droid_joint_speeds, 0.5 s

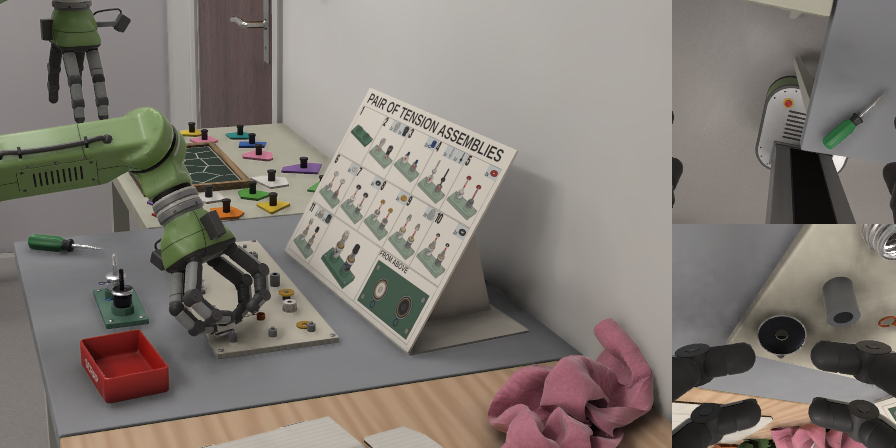R joints -1 -6 13 89 122 90 122, 511 -321 31, 33 -50 -80, 83 56 -1, 28, tips 18 -22 130, 18 22 130, -18 22 130, -18 -22 130. L joints 0 -51 88 79 110 159 -148, 369 198 201, -1 0 -100, 20 -98 0, 126, tips 18 74 147, 18 -74 147, -18 -74 147, -18 74 147. Torso joints 802. Base. Camera 261 -1535 587, 28 90 -32, 96 -29 2

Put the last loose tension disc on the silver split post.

[0.00, 0.02, -0.03, -0.04, 0.01, -0.05, 0.04, 0.78, 0.000, 0.000, 0.000, 0.000, 0.000, 0.000, 0.000, 0.000, 0.000, 0.000, 0.000, 0.000, 0.00, 0.00, 0.00, 0.00, 0.00, 0.00, 0.00, 0.00, 0.000, 0.000, 0.000, 0.000, 0.000, 0.000, 0.000, 0.000, 0.000, 0.000, 0.000, 0.000, 0.000, 0.000, 0.000, 0.000]
